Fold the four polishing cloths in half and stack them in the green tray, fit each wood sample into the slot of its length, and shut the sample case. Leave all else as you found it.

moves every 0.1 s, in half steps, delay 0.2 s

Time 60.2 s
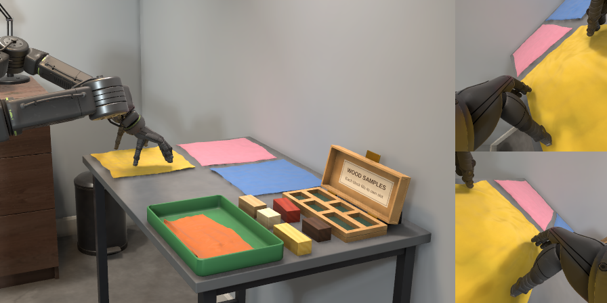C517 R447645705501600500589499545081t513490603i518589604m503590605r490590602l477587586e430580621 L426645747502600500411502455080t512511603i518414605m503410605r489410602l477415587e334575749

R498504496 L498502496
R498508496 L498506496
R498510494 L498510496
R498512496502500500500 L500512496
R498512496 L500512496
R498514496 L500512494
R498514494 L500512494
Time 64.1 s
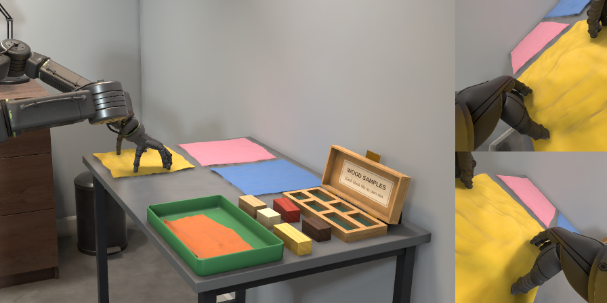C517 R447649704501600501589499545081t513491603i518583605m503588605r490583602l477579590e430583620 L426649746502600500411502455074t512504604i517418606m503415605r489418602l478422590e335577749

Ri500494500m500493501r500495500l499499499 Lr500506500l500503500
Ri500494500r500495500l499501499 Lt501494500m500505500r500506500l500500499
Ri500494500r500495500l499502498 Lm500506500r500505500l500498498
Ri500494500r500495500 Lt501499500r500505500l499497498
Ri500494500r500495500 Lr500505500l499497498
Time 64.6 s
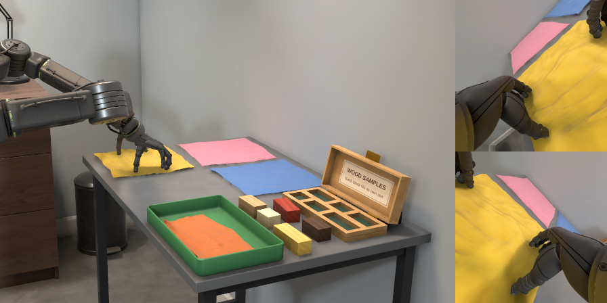C517 R447649704501600501589498545076t513491603i518575605m503585605r490575602l477568593e430583620 L426649746502600500411502455071t512502604i517415606m503421605r489428602l478432593e335577749

Ri500494500r500495500l500498499 Lm500505500r500505500l499492498
Rm500499500r500495500l500495500 Lm500505500r500505500
Ri500494500r500495500l500494500 Lr500505500
Rr500495500l500494500 Lm500505500r500505500
Rr500495500l500494500 Lm500505500r500505500
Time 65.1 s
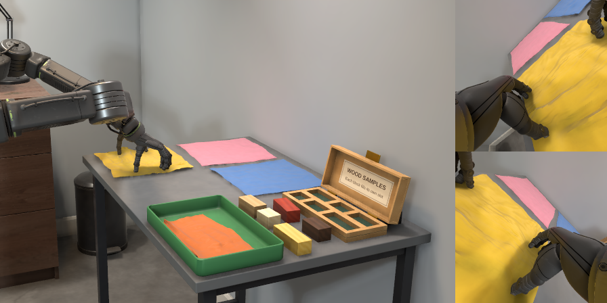C517 R447649704502600501589498545074t513491603i518571605m504583605r490568602l477569591e430582620 L426649746502600500411502455069t512502604i517415606m504424605r489435602l477429593e335577749

Rt500506501i500499500r499505500l500503501 Lr500505500
Rt500511502i500496500m500498500r499508500l500511500 Lm500505500r500505500
Rt500516503i500494500m500496501 Lr500505500
Ri500493500l501506499 L498504498m500505500r500504500
Rt500514502i500493500 Lr500505500
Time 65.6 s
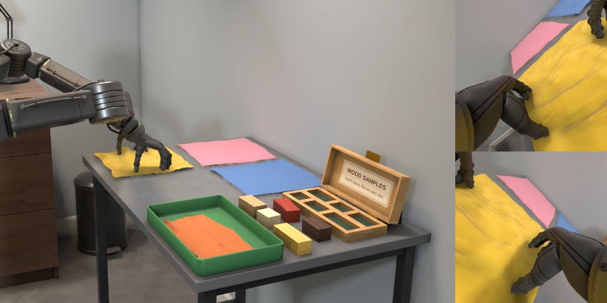C517 R447649704502600501589498545073t513492603i518571605m503584605r490565602l476564592e430582620 L426649746502600500411502455068t512502604i517415606m504427605r489442602l477424591e335577749

Rm500496500 Lm500505500r500505500
Rt500512501r500499500l500499500 Lr500505500
Lm500505500r500505500
Rt500512501i500498500m500496500l500499500 Lr500505500
Rr500499500l500499500 Lr500505500
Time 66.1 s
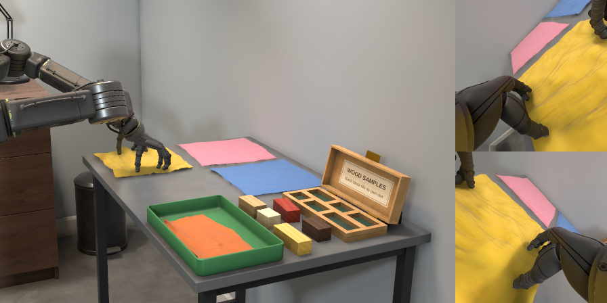C517 R446649704501600501589499545062t512498605i518564605m503582605r489571602l477572591e430582620 L426649746502600500411502455066t512501604i517415606m504430605r490450602l477424591e335577749

Lm500505500r500505500
Rm500497500r500499500l500499500 L498504498500500502500r500505500
Rr500499500 Lt500495501i500499500m500501500r499489502
Lt500490501i500502501m500502500r500470500
Rt501511500i500497499 Lt501486501i500504501m500503500l500501500
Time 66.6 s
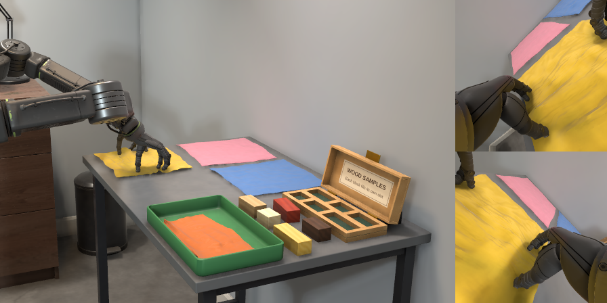C517 R446649704501600501589499545060t512500605i518564605m504580605r489569602l477570592e430582620 L426649746502600501411502455066t512501604i517415606m503431605r490457602l477424591e335577749

Rm500498500r500499500
Rt501511500l500499500
Rt501512500i500498500m500497500r500498500l500498500 Ll500501500
Rm500496500 Lt501491500i501500500m500503500
Rr500498500 Lr500501500
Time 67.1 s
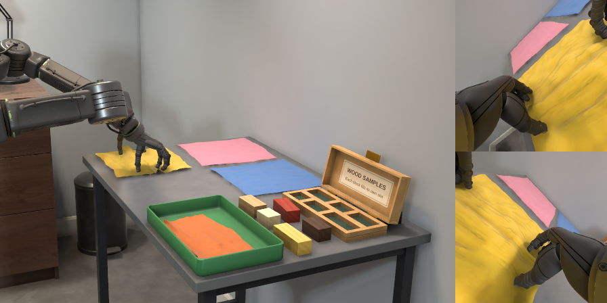C517 R446649704501600501589499545057t512501605i518561604m504579605r489568602l477570592e430583620 L426649746501600500411501455058t512496605i517419607m504431605r489428602l477425592e336577749

Rt500512500i500498500m500495500r500498500l500498500 Ll500501500
Rr500498500 Lt500491500i500501500m500504500
Ri500498500r500498500l500498500 Lr500501500
Rt501512500i500498500m500496500r500498500l500498500 Ll500501500
Rt501512500r500498500 Lm500504499r500501500
Ri500498500m500496500
Rt501513500r500498500l500499500 Lt501492499r500501500l500501500
Rm500497500l500498500 Li500499499
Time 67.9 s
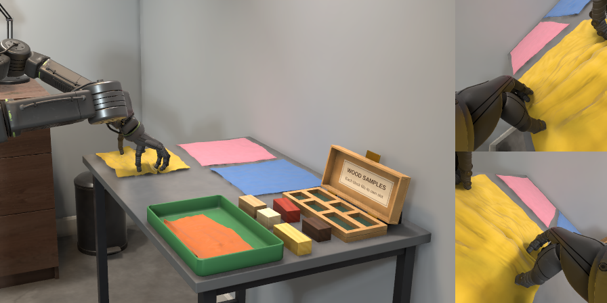C517 R446649704501600501589499545050t512504605i518557604m504575605r489564602l477565592e430583620 L426649746501600500411501455051t512492605i518423607m504434605r490429602l477428592e336577749

Ri500499500m500497500 Lt501492499i500500499m500501500r500502500
Rt501513499 Lt501492499i500502499m500503500r500503500
Ri500499500m500497500r500499500 Lt500492499i500502499r500503500l500501500
Rt501513499i500498500m500496500l500499500 Li500503499m500503500r500503500
Rt501512499i500497500m500495500r500497500l500498500 Lt500495500m500503500r500503500
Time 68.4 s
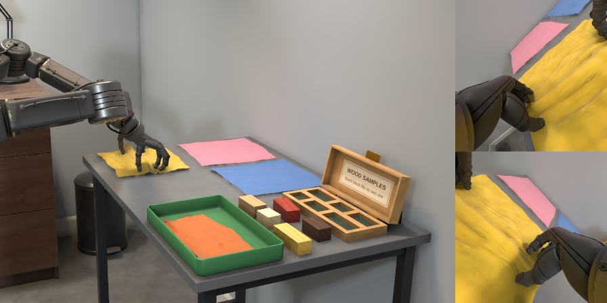C517 R446649704500600501589499545047t512505605i518555604m504573605r489562602l477563592e430583620 L426649746501600500411501455044t513487604i518423607m504437605r490431602l477429592e336577749

Rt501512499i500497500m500494500r500497500l500497500 Lt500496500i500504498m500503500r500503500
Rt501512499i500497499r500496500l500497500 Lt500496500i500506499m500504500r500504500
Rt501512499i500497499m500494499l500497500 Lt500495499i500505499m500504500r500504500
Rt501511499i500497499m500494499r500497500l500497500 Lt500494499i500505500m500505500r500504500
Ri500498500m500495500l500497500 Lt500493499i500505500r500504500
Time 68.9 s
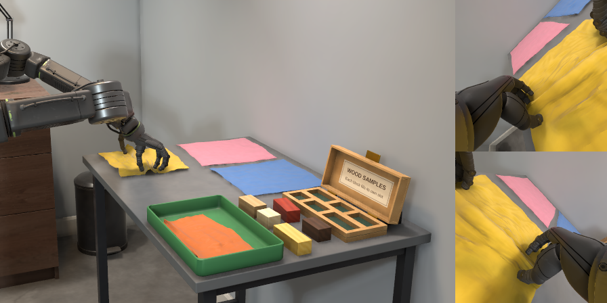C517 R446649704501600501589499545037t513512604i518552604m504570605r489559602l477561592e430582620 L426649746501600500411501455034t513481604i518427606m504442605r490435602l477430592e336577749

Rt501511499i500498500r500498500 Lt500494499i500505500m500505500r500504500
Ri500498500m500498500r500498500l500498500 Lt500496499m500505499r500504500
Rt501512499i500498500m500498500r500498500l500498500 Lt500496499i500505499m500505499r500503500
Ri500498500m500497500r500498500l500498500 Li500504499m500506499r500503500
Rt501513498i500498500r500498500l500498500 Lt500497500
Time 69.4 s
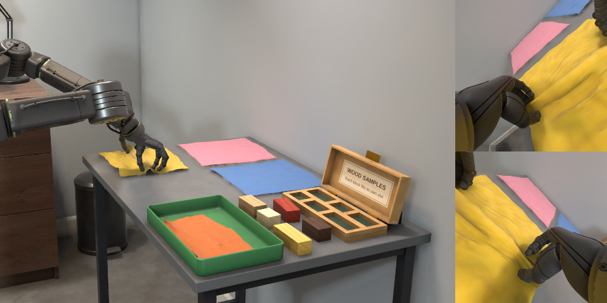C517 R446649704500600501589499545031t513513604i517549604m504565605r489555602l477557592e430582620 L426649746502600501411502455024t513475603i518431606m504445605r490441602l477430592e336577749

Ri500498500m500498500r500498500l500498500 Li500504500r500502500
Rt501513498i500498500m500498500r500498500l500498500 Lt500498500i500504500m500504500r500502500
Ri500498500m500498500r500498500l500498500 Lt500498500r500502500
Rt501510499i500498500m500498500r500498500l500498500 Lt500498500i500504500m500504500r500502500
Rt501509499i500497500m500497500r500498500l500498500 Lt500497500i500503500r500502500
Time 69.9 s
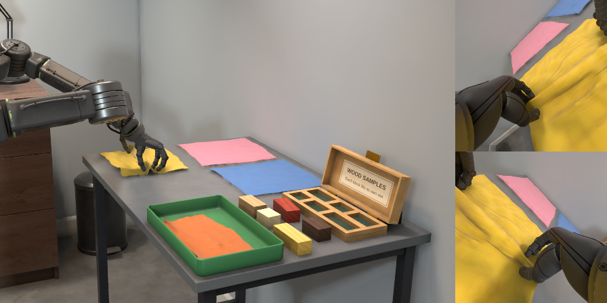C517 R446649704501600501589499545023t513518604i518546604m504562605r489552602l477554592e430582620 L426649746502600501411502455016t513471602i518434605m504450604r490445602l477430592e336577749

Rt501509499r500498500l500498500 Li500503500m500505499r500503500
Ri500497499m500497499r500498500l500498500 Lt500497500m500506499
Rt501510498i500497499m500497499r500497500l500497500 Li500503500r500503500
Rm500497500 Lt500497499m500505499
Lt500497499i500503500m500505499r500502500
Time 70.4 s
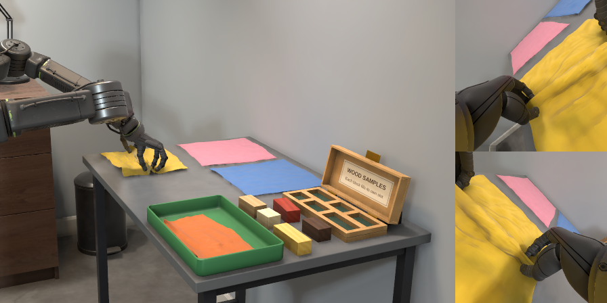C517 R446649704501600501589499545018t513521604i518543604m504559605r489549602l477551592e430582620 L426649746501600501411502455009t513468602i518439605m503452605r490448602l477430592e336577749

Rt501509498i500498500m500498500r500499500 Lm500505499r500502500
Rt501509498r500499500l500499500
Rm500498500r500498500l500498500 Lt500498500m501505499r500502500
Rt500508498i499498499 Li500501500
Lt500497499
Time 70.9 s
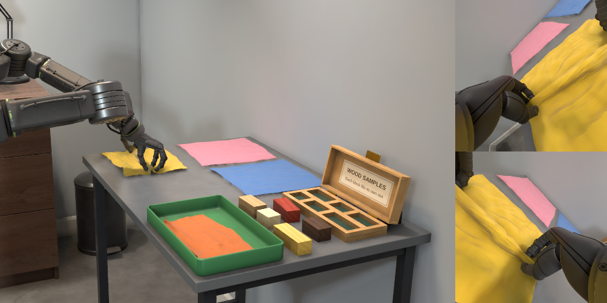C517 R447649704501600501589499545011t513525603i518541604m504556604r489547602l476548592e430582620 L426649746501600501411502455004t514465602i518443605m503454605r490452602l477430592e336577749

Ri500497500m500499500 Li500502499m500506498r500501500
hold
Rt501508499r500499500l500499500 Lt500497499
Rt501509498i499497499m500499500
Rm500498500r500498500l500498500
Rt501510498i499496499
hold
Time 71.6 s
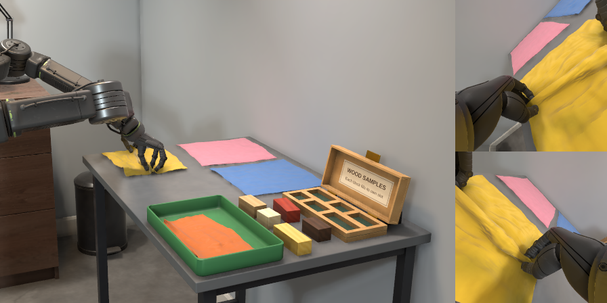C517 R447649704501600501589499545009t513526604i518539604m504554604r489545602l476546592e430582620 L426649746501600501411502455001t514464602i518445604m503455605r490454602l477430592e336577749

Rt502519494i500491496m500496499r500499500l501499500 Lt501490496i500504499m501508497l500501500
Rt504531486i499484492m500492497r500498500l501498500 Lt502479489i499510497m501511495l500502500
Rt505536482i497482490m500491497r500497500l500497500 Lt503476486i499513496m501513494
Rl500497500 Lr500501500l500502500
Rt506535481i496482489m500495498r500497500l500497500 Li500512496m501513494l500502500
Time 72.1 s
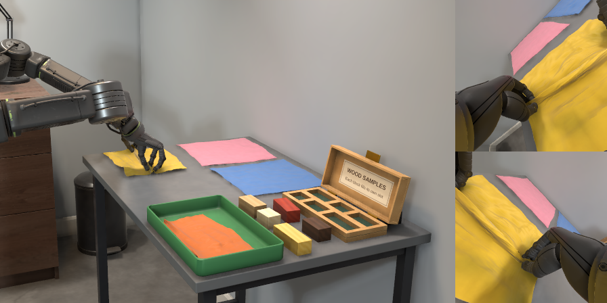C517 R446649704501600501589499545002t512528604i519538604m504547603r489542602l477543592e430582620 L426649746501600501411502455000t515459600i517447603m504455606r490454602l477431592e336577749

Rt506535481m500496499 Lt502480487i500513495m502512494r500502500
Lt502479487i500514495r500502500l500502500
Lm502510495l500502500
Rm500497499 Li500515495r500501500
Lm502510495l500502500
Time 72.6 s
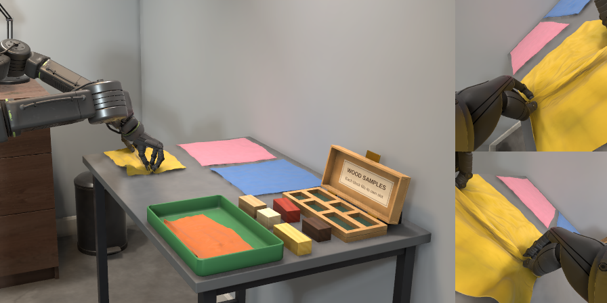C517 R446649704501600501589498545000t512531604i519540605m504543602r489539602l477540592e430582620 L426649746501600500411501455000t516457600i517446604m502460604r490456602l477434592e336577749

Ll500502500
hold
Lt500480487r500501500l500502500
Lm501509495l501502500
Ll501502500
R502506496 L498500498i499516494l500502500
R502500496 L498496498m501509495l500502500
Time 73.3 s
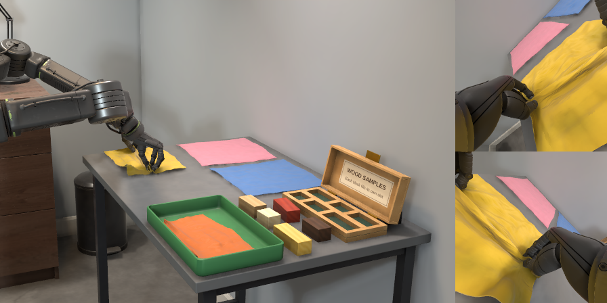C517 R446649704501600501589498545000t512531604i519540605m503543602r489539602l477540592e430582620 L426649746501600500411501455000t518456600i518446604m503462604r490457602l477438592e336577749

R502490496500502498500 L498486498
R502478496 L500474498502500498500t500479486l500502500
R500464496i496479488 L500458498l500502500
R498450496500500498500 L498446498r500501500
R498440496 L496438498l500502500
R498436496502500496500 L498436498500500498500l500502500
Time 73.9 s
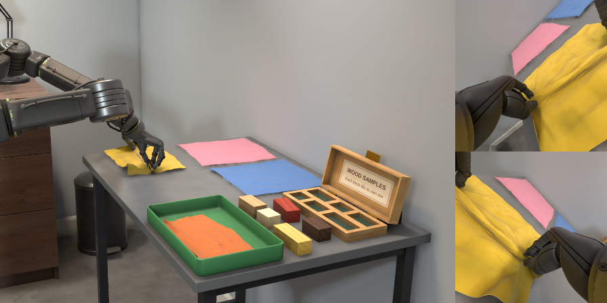C517 R447647704502600501590498544000t511533603i519541605m503543602r489539602l477540592e430581620 L426647746502600501410502455000t518456600i518446604m504464604r490457602l477441592e335576749

R500436496 L498436498502500498500e488472497
R500436498 L500436498l500502500e490470495
R498436498 L498436498502500498500l500502500e490472495
R498436498500500498500 L498436498e490476495
R498436498 L498436498500500496500l501502500e490476495
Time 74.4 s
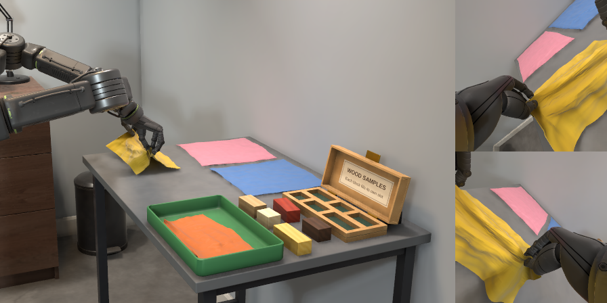C517 R447635704504600502590496544000t511533603i518541605m503543602r489539602l477540592e430575618 L426635746503600502411503455000t518456600i518446604m504464604r490458602l477444592e332571749

R498436496500500496500 L498434498l501502500e490476495
R498436496 L498434498502500496500
R498436496502500496500e486454497 L498434498l500502500
R500438496e484452499 L500438498
R500444498 L498444498l500502500
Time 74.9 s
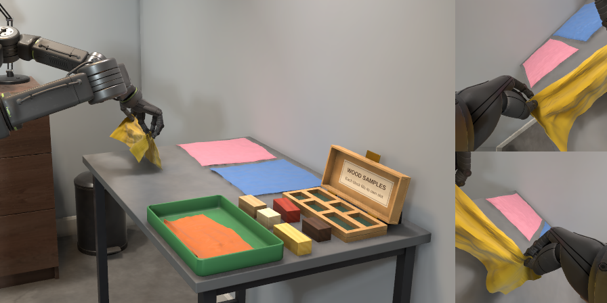C517 R447623704505600502590495544000t511533603i518541605m503543602r489539602l477540592e429568617 L426623746505600502411505455000t518456600i518446604m504464604r490459602l477446592e329566748

R498452498 L500454498l500502499
R498464498 L500464498502500498500
R498476496 L500476498l500502500
R500486496
L498492498
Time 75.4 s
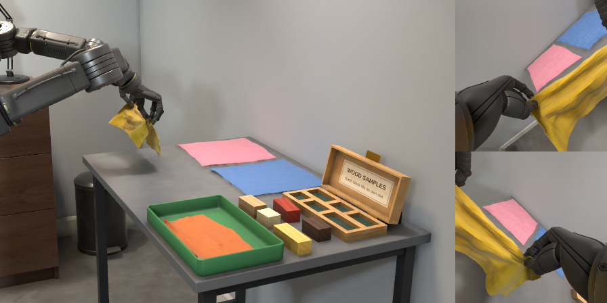C517 R447613704506600503590493544000t511533603i518541605m503543602r489539602l477540592e426561616 L426613746506600503411506456000t518456600i518446604m504464604r490459602l477449591e328563748

Ll500501500
Ll500502500
hold
hold
Ll501502500
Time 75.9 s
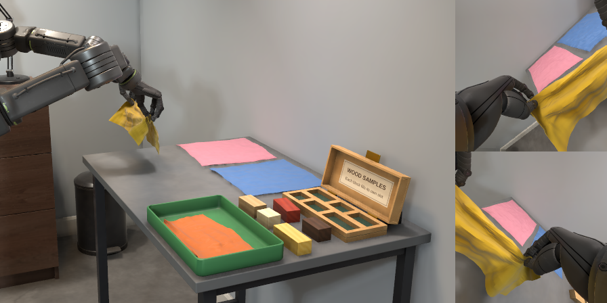C517 R447611704506600503589493544000t511533603i518541605m503543602r489539602l477540592e426560616 L426611746506600503411507456000t518456600i518446604m504464604r490459602l477451592e328562747

hold
hold
Ll500501500
Ll500501500
hold
